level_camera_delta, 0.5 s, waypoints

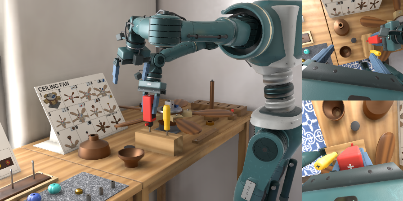R -14 414 1558, -15 97 -22, -82 0 57, 42. L -81 256 1425, -18 94 30, 86 0 51, 110. Base. Camera 1358, 0 23 97, 100 1 0

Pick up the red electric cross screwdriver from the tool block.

R510410510500499500490 L500500500500500500501 B500500500
